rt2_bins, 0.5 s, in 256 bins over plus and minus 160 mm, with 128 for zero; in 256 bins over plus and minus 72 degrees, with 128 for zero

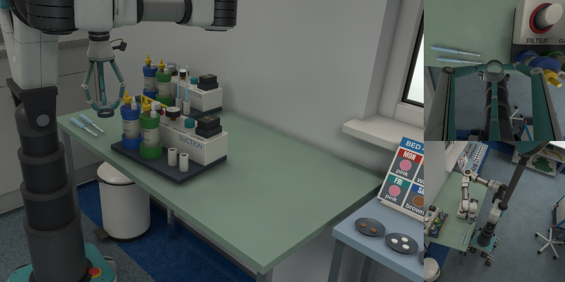R 223 61 924, 0 0 -100, -31 -95 0, 43, tips 0 -27 199, 23 14 199, -25 15 199. Base. Camera -241 -1096 1394, 55 72 -44, 80 -59 3

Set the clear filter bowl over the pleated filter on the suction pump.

0 202 87 162 128 128 187 214 128 128 128 128 128 128 128 128 128 128 128 128
